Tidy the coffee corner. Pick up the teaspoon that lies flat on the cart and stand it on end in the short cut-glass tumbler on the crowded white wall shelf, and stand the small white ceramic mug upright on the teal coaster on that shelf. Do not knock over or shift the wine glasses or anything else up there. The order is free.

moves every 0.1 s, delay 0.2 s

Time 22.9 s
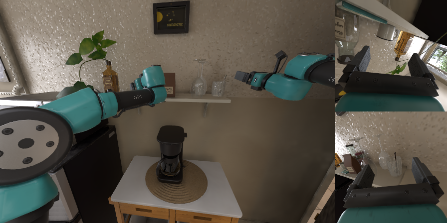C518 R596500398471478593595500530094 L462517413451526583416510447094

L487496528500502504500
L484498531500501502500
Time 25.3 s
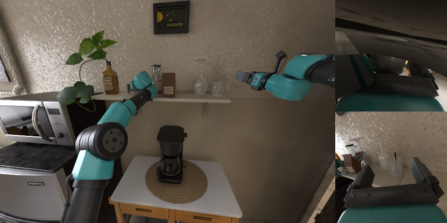C518 R596500398471478593595500530094 L444524450454534582413500451094

L500499499500500500460
L500500500500500500460
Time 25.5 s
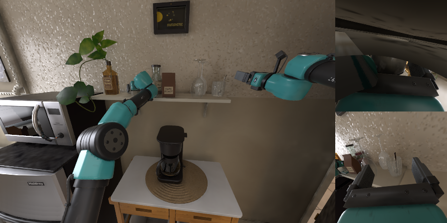C518 R596500398471478593595500530094 L444524451454534582413500451094

L500500500500500500460
L500500500500500500460
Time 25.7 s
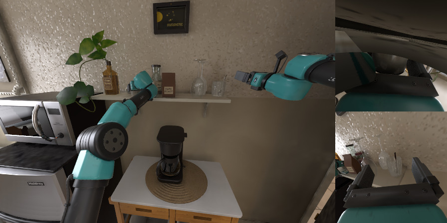C518 R596500398471478593595500530094 L444524450454534582413500451080

L500500500500500500490
L500500500500500500490
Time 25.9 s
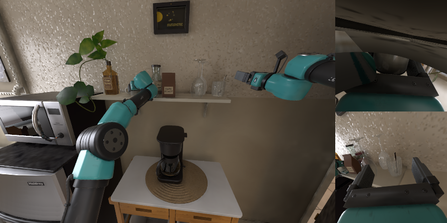C518 R596500398471478593595500530094 L444524450454534582413500451077

L500500500500500500490
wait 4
L501497499
L502494498
L503490495
L504489492
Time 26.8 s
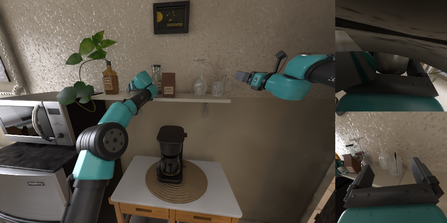C518 R596500398471478593595500530094 L444524450454534582413500451077

L504490492
L503493495
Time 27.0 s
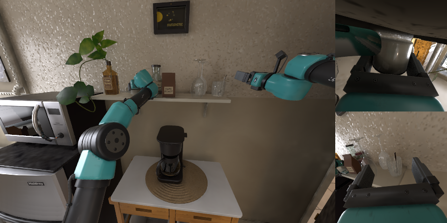C518 R596500398471478593595500530094 L445522449454534582413500451077

L502497497
hold
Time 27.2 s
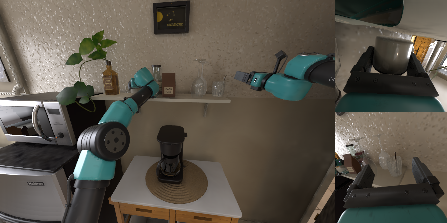C518 R596500398471478593595500530094 L445520447454534582413500451077

L500499500
hold
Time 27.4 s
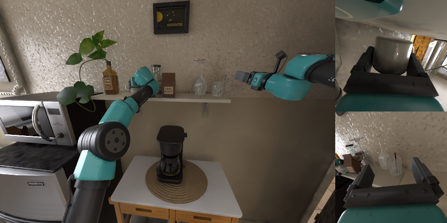C518 R596500398471478593595500530094 L446519447454534582413500451077

hold
hold
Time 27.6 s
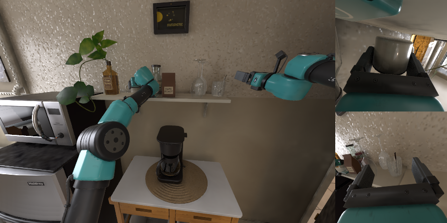C518 R596500398471478593595500530094 L446519447454534582413500451077

L503500499500502500500
L507499497499505500500
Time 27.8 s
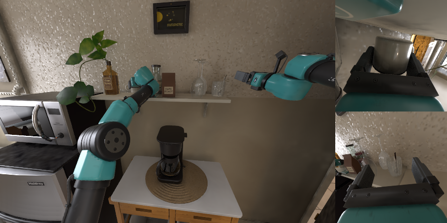C518 R596500398471478593595500530094 L446519447454534582413500451077

L513499494499510500500
L518500493500515500500
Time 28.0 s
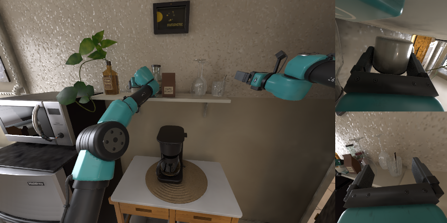C518 R596500398471478593595500530094 L447519446455534583412500453077

L520499491500517500500
L521499491500518500500
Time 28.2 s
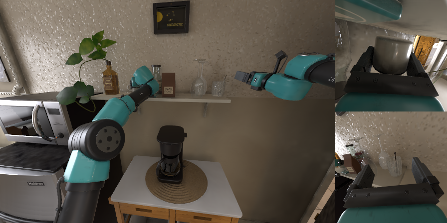C518 R596500398471478593595500530094 L450519445463534586408500461077

L522499490500518500500
L522499489500518499500
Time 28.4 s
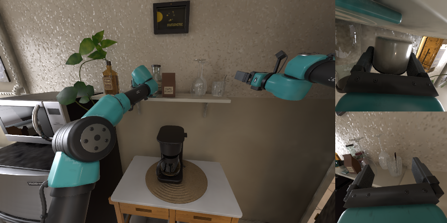C518 R596500398471478593595500530094 L455519443474534590404499473077

L523499490500518500500
L522498490500518500500
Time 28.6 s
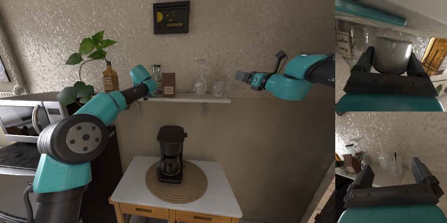C518 R596500398471478593595500530094 L460518441487534593401500486077

L522499491500517500500
L519501493500515500500
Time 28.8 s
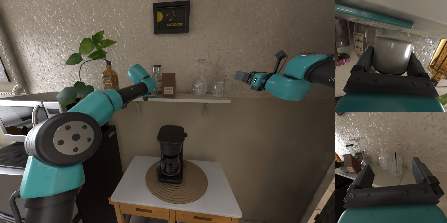C518 R596500398471478593595500530094 L465518439500534594400500500077

L514504497500511500500
L509506500499507500500
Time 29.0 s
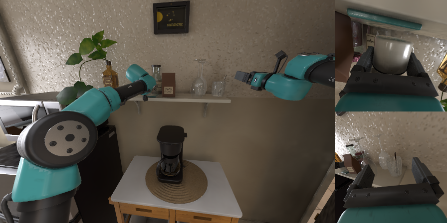C518 R596500398471478593595500530094 L469518437511534593401500512077

L504506502
L502504502500501500500
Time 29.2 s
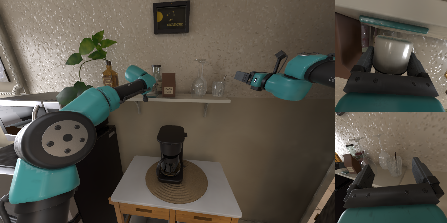C518 R596500398471478593595500530094 L472519436518534592402500520077

L500502501
L500501500
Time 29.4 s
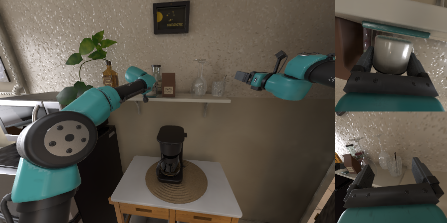C518 R596500398471478593595500530094 L473520437520535592402500521077

hold
hold
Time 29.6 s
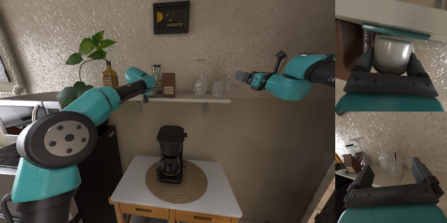C518 R596500398471478593595500530094 L473521437520535592402500522077

hold
L500501500
L500503500
L500504500
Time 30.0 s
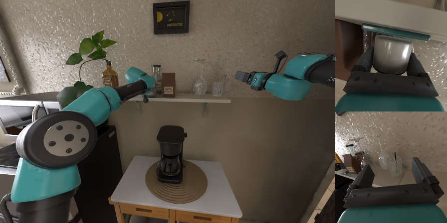C518 R596500398471478593595500530094 L473521437520535592402500521077

L499504500
L499505500
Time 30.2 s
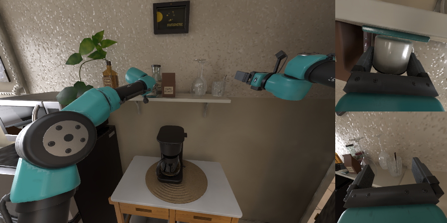C518 R596500398471478593595500530094 L473522437520535592402500521077

L500500500
hold
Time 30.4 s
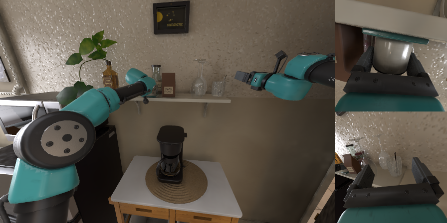C518 R596500398471478593595500530094 L473522437520534592402500522077

hold
hold
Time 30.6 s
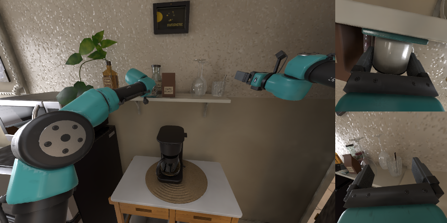C518 R596500398471478593595500530094 L473522437520534592402500521077

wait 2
L500500500500500500514
hold
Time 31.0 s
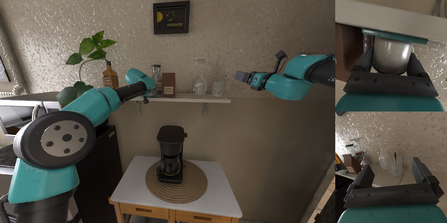C518 R596500398471478593595500530094 L473522437520534592402500521077

hold
hold
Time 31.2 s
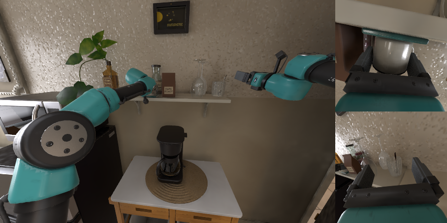C518 R596500398471478593595500530094 L473522437520534592402500521085

hold
L499500496
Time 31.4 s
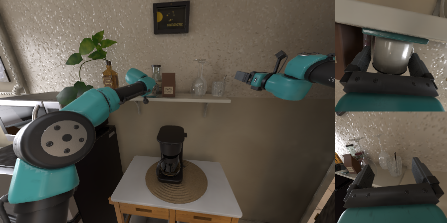C518 R596500398471478593595500530094 L473522437520534592402500521091

L498499490
L495497480
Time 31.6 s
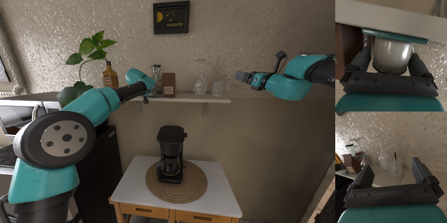C518 R596500398471478593595500530094 L473522437520534592402500521091

L494496471500500500503
L492496463
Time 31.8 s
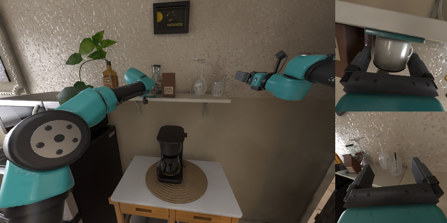C518 R596500398471478593595500530094 L472522434520534592402500521091

L492498458
L490498454
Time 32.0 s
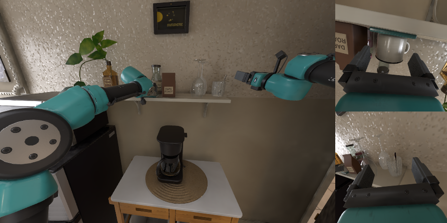C518 R596500398470478593595500530094 L471521427520534592402500521094

L490500454
L492501465
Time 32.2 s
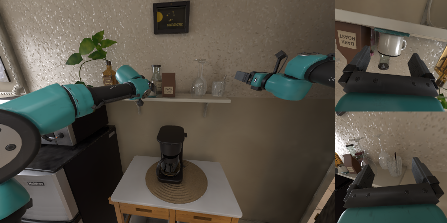C518 R596500398470478593595500530094 L468520417520534592402500521094

L496500477
L498500489
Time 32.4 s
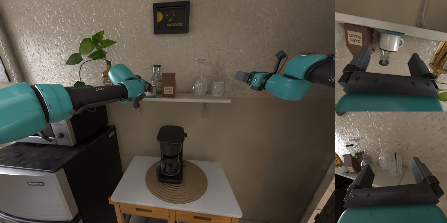C518 R596500398470478593595500530094 L466520407520534592402500521094

hold
L500501500
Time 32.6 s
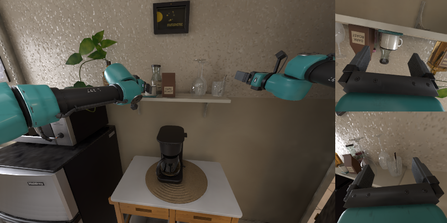C518 R596500398470478593595500530094 L465520403520534592402500521094

hold
hold
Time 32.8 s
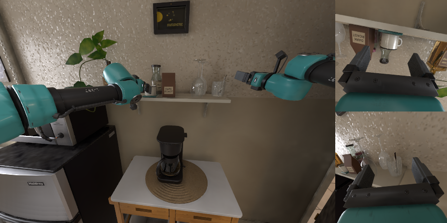C518 R596500398471478593595500530094 L465520403520534592402500521094

hold
hold
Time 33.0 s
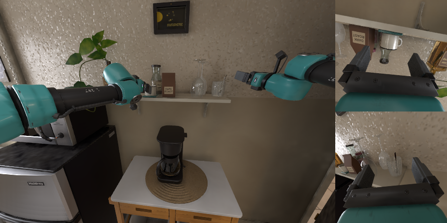C518 R596500398471478593595500530094 L465520403520534592402500521094

hold
hold
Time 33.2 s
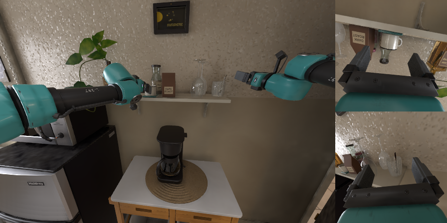C518 R596500398471478593595500530094 L465520403520534592402500521094

hold
hold
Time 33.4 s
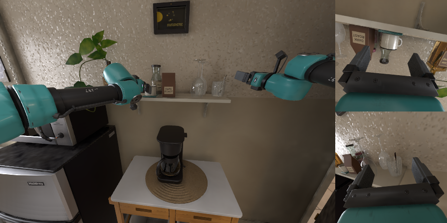C518 R596500398471478593595500530094 L465520403520534592402500521094

done
